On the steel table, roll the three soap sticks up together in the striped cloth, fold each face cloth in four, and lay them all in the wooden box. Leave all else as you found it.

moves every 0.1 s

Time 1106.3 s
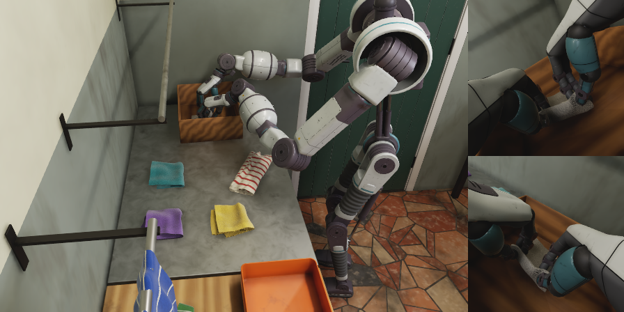C537 R471757689508597479405501468004t526547652i530572654m505571653e601717722 L474756670478597514597523494007t520444652i530420654m506414653e556726554

R510511502502498496500 L510511501500501496500e501502499
R509510501501499496500 L508510500499501496500e502502500
R508510501501500496500 L508509500499500496500e503502501
R508508502501499497500 L507507501500500497500
R506506502501499497500 L506507501500500497500
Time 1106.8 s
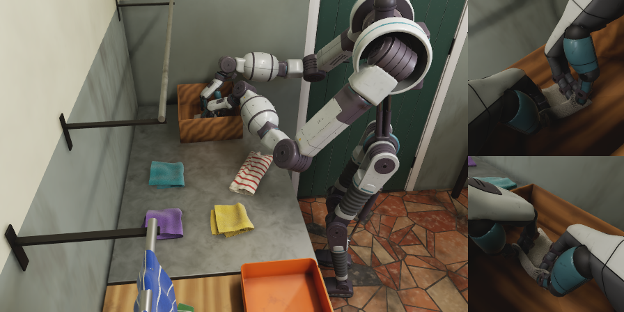C537 R476762689514597481406507466004t526547652i530572654m505571653e603717723 L478761670484598513598517493007t520444652i530420654m506414653e557727553

R504505501 L504506500
L501502499500500499500
R501501501 L500501499
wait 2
Ri499485495
Rt497511496i499493497m501500499 Lt503492496i500509497m500503499
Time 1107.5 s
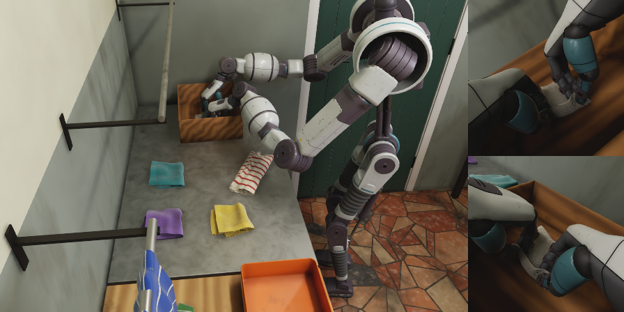C537 R477763689516597482406508466004t526547652i530572655m506571653e603717723 L479762670486598513599515493007t520444652i530420654m506414653e558728554

Rt496493500i500506500m500510501 Lt502513501i500499500m500499501
Rt496481501i500515500m500515501 Lt502523501i500491500m500497501
Rt496479501i500516500m500516501 Lt502527501i500489501m500496501
Rt498484500m500513500 Lt500520500
Rt499494500i500504500m500510500 Lt500509500i500497500
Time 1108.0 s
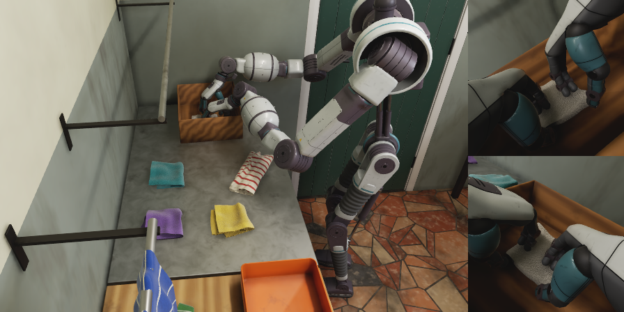C537 R477763690516597482406509466044t521526653i530590654m506590654e603717723 L479762670486598513599515493043t521474653i530410655m506411654e558728554

Rt500499500 Lt500502500i499500500
Rt500501500m500503501 Li500501500
R501500500 L501500500t500499500
Rm500500501 L502499500
R502500500500500499500m500499501
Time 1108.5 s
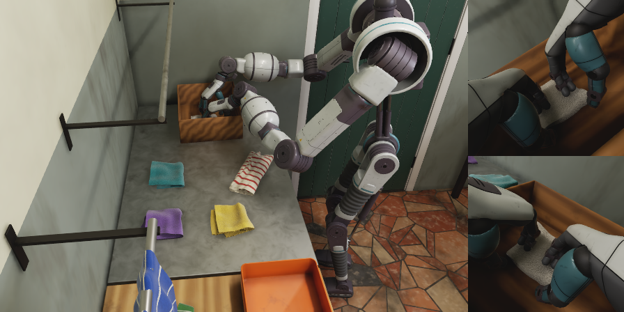C537 R477763690516597482406509466045t521526653i530590654m506594655e603717724 L479762670486598513599515493043t521474653i530411655m506410654e558728553

R502500500m500498500 L502499500500500499500
R502500501m500497500
R502500501 L502499500
R503499501m500497500 L503499500
R503499500501500499500 L503498500500500499500
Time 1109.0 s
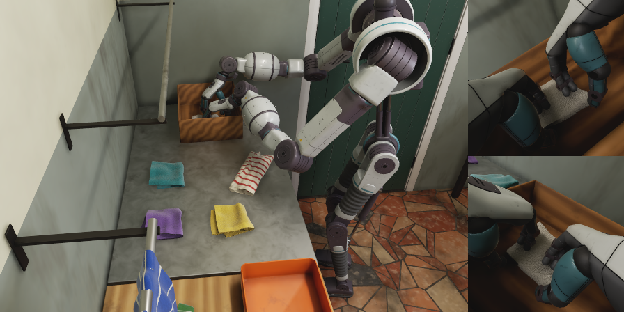C537 R478762690516597482406509466043t521526653i530590654m506590655e604717724 L481761670487598513599514493043t521473653i530411655m506410654e558728553

R503498500 L503498501
R502498500500499499500m500499500 L502498501
R503497500500499498500 L503497500500500499500
R503495500 L504495500499501498500
R504492500501500498500 L504493501499501498500
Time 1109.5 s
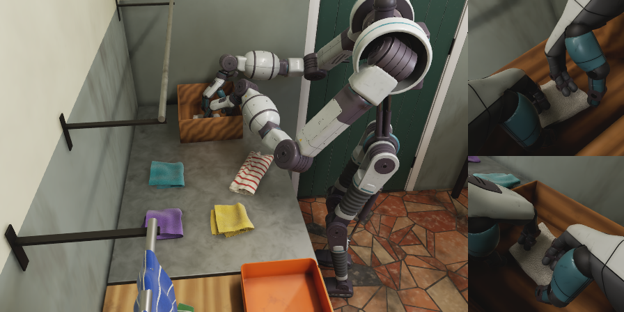C537 R480761690519597483407512465043t521526653i530590654m506589655e604716725 L482759670489599513599512492042t521473653i530411655m506410654e558728554

R504491500 L503491501500500498500
R502490500 L502489501
R501488501500499499500 L501488500500500499500
R500485501 L500486500
R499481500500500500500 L499482500e492494500
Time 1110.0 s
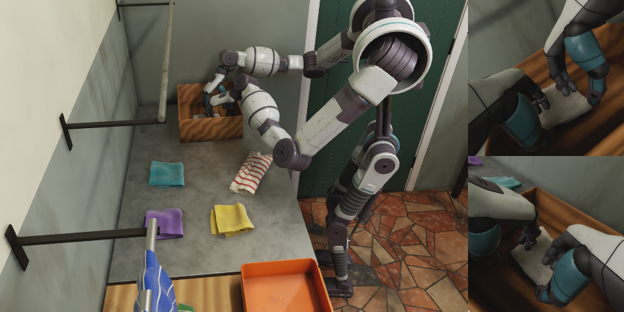C537 R481754690521596484407514465043t521526653i530590654m506589655e603714727 L483753670491599513599510492042t521473653i530411655m506410654e557727554

R498479500 L498478500500500501500
R498476500499500501500 L497476500
R497475499499500501500 L498476500
R497475500500501501500 L497474500500500501500
R497474500501502502500 L496473498
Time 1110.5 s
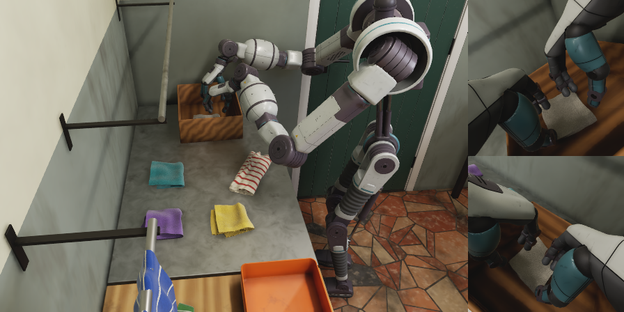C537 R479741690518597483407512466043t521526653i530590654m506589655e601711729 L482740670489599513599512492042t521473653i530411655m506410654e553724555

R497473499501503503500 L496472495499501501500e488490499
R497472499501504504500 L496470493499502500500e486489496
R497471499502504505500 L494468490500502500500e487489494
R496473499502505505500 L495470487500502500500e489491492
R495474500502506506500 L495471486499502501500
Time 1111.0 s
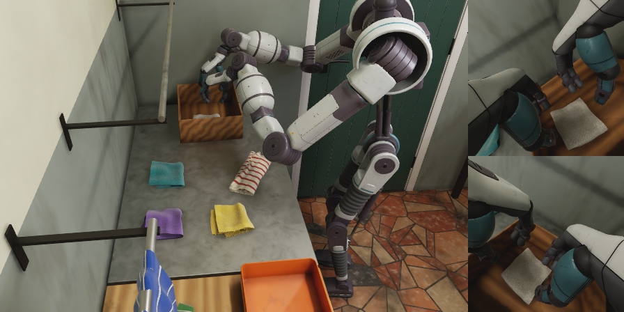C537 R477726690509598485404505474043t521526653i530590654m506589655e600709731 L479724665488598513599513489042t521473653i530411655m506410654e547719553

R495480499502506505500 L496476485499502501500
R495485498502506505500 L496480483
R494489496502506504500 L497482479499501501500
R494492494502507504500 L498484474
R493493490502508504500 L499486467499501501500e498496471
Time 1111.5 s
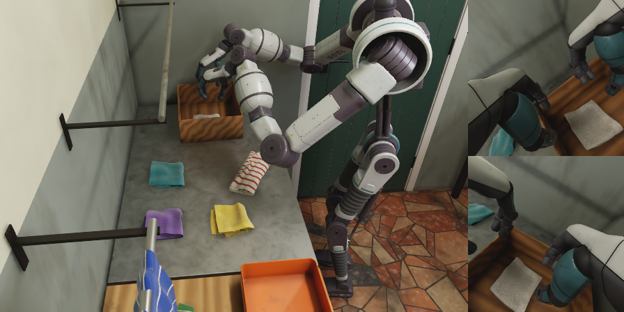C537 R474720688499599488401497486043t521526653i530590654m506589655e600709731 L478714653487598512598515487042t521473653i530411655m506410654e544716546

R493493488503508504500 L499487463500501502500e500496465
R492493486503508504500 L500488459500501503500
R492495484503508504500 L501490457499501502500
R493498484503508503500 L501492457499501502500
R493497485502507503500 L501493458499501502500
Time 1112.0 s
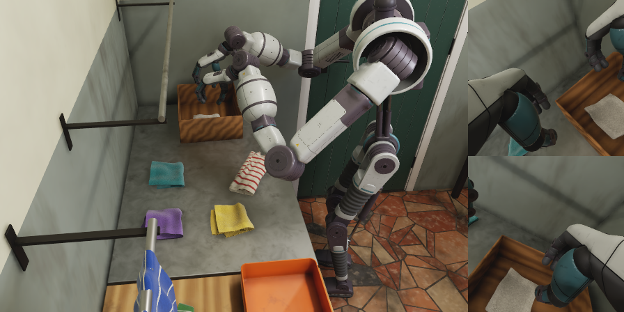C537 R469717680491599493400491500043t521526653i530590654m506589655e597712725 L478708631482598511597520484042t521473653i530411655m506410654e546715526

R493498486502507502500 L501495460499501502500e508495462
R494500486503506502500 L501497462498500502500e508493462
R494501484503506502500 L501498461498500502500
R494501485502506502500 L501497460498501502500
R494502484502506502500 L501499459498501501500
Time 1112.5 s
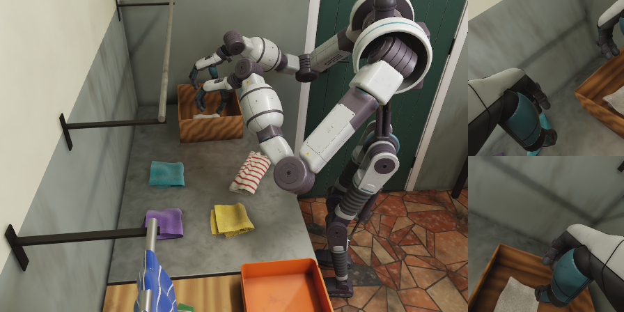C537 R466717673487599498401488511043t521526653i530590654m506589655e592715718 L479707610478597508596523482042t521473653i530411655m506410654e552712505

R495502484503505502500 L501499460498501502500
R495501486502505501500 L501499463498500502500
R495502488502504501500 L501499467498500502500e512488468
R496502490502503501500 L501499474498500501500
R497501493501502501500 L500499482
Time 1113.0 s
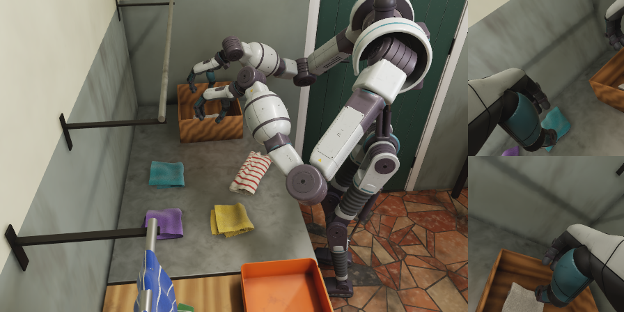C537 R463718667485599503403485518043t521526653i530590654m506589655e588717711 L479707593475597505595525481042t521473653i530411655m506410654e559707488

R499500497 L500499491499500500500
R500501499500501500500
hold
hold
B500500501
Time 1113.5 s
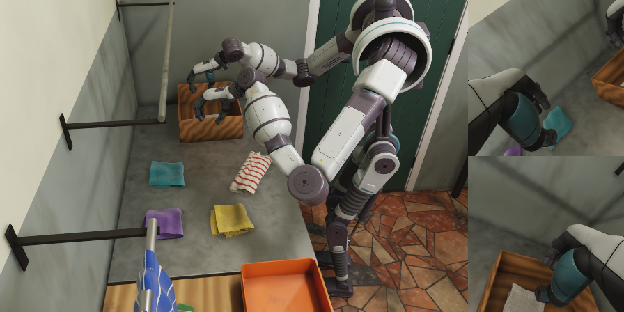C537 R463718666485599503403485519043t521526653i530590654m506589655e587717710 L479706592475597505595525481042t521473653i530411655m506410654e560706486

B500504507
B500511517
B499519529
B498526540
B498531548
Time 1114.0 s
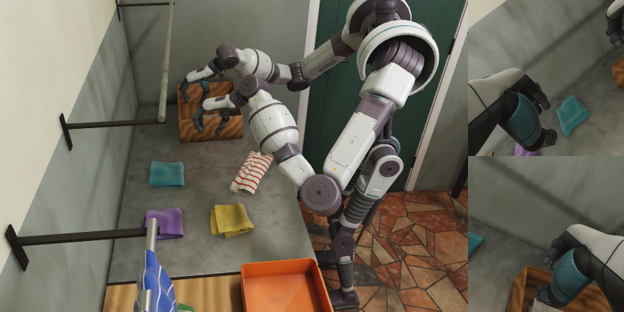C537 R457718641485599501402485510043t521526653i530590654m506589655e578717699 L479706568475597502596525490042t521473653i530411655m506410654e568706473

B498533551
B498532551
B498530548
B498526542
B499521533
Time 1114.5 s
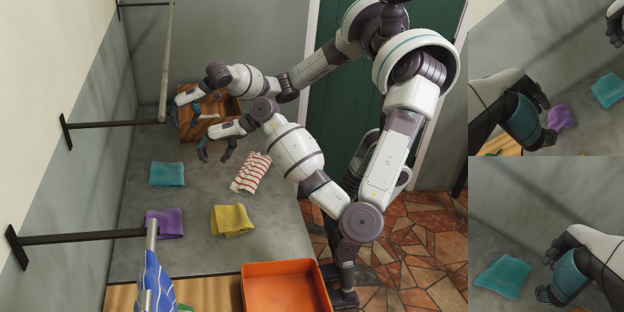C537 R451718592485599499401485493043t521526653i530590654m506589655e560717670 L486706525475597498596525507042t521473653i530411655m506410654e591706446

B500513522
B500505509
hold
hold
hold
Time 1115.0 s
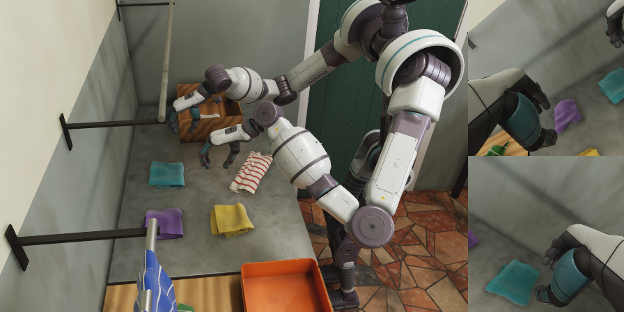C537 R451718586485599498402485490043t521526653i530590654m506589655e557717664 L488706520475597497596525509042t521473653i530411655m506410654e597706441

hold
hold
hold
hold
hold
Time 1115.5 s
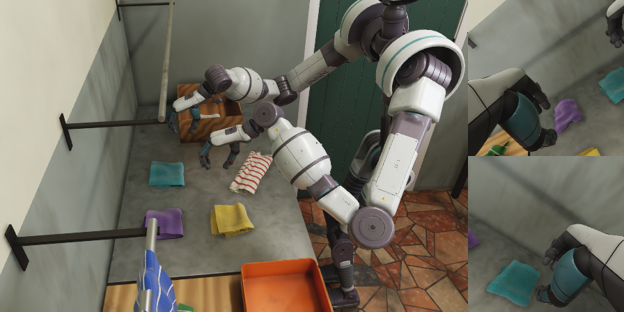C537 R451718585485599498402485490043t521526653i530590654m506589655e557717664 L488706519475597497596525509042t521473653i530411655m506410654e597706441

Re502504494
R500500499e507512483
Re510518474
Re511519471
Re511517470
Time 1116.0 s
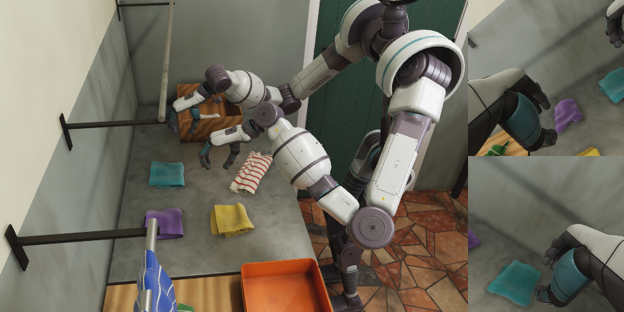C537 R451718585485599498402485490043t521526653i530590654m506589655e561724655 L488707519475597497596525509042t521473653i530411655m506410654e596706441

Re511515471
hold
Re503504492
hold
hold
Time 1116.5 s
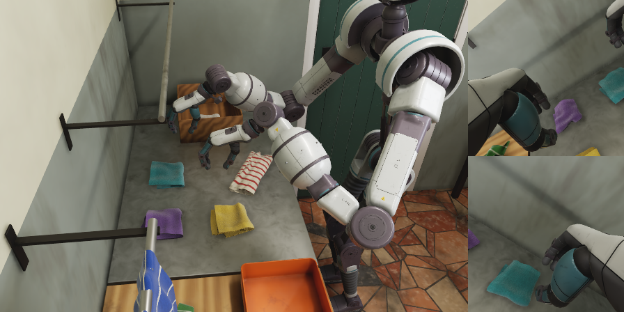C537 R451718585485599498402485490043t521526653i530590654m506589655e564728646 L488706519475597497596525509042t521473653i530411655m506410654e596706441

hold
R500504500t500503500i500497500m500498500 L501499493
R500508499t501505499m500498499 L502499486500499500500
R499512498t500501500i500499500m500499500 L503498478500498500500
R498513497t500501500i500499500m500499500 L503498474500498500500
